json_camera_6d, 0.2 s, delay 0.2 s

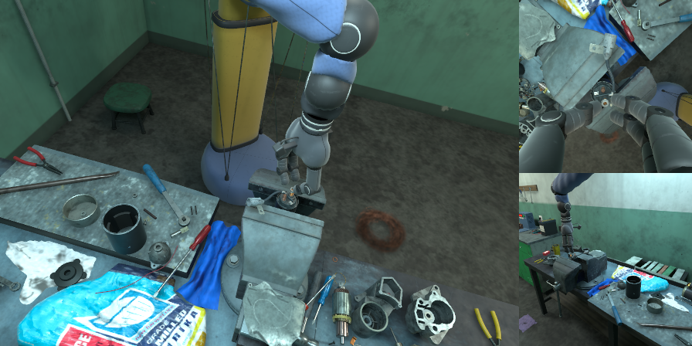R 83 22 723, -12 64 76, -44 -72 53, 13, tips 0 -18 175, 15 18 177, -15 18 177. Camera 861, 13 -63 -76
{"arm": {"position": [0.083, 0.022, 0.723], "rotation": [-0.890, 0.267, -0.369, -0.438, -0.724, 0.533], "gripper": 0.013, "thumb": [0.000, -0.018, 0.175], "index": [0.015, 0.018, 0.177], "middle": [-0.015, 0.018, 0.177]}}

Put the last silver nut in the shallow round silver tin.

{"arm": {"position": [0.084, 0.025, 0.725], "rotation": [-0.937, 0.179, -0.302, -0.328, -0.751, 0.573], "gripper": 0.013, "thumb": [0.000, -0.016, 0.176], "index": [0.015, 0.016, 0.177], "middle": [-0.015, 0.018, 0.178]}}
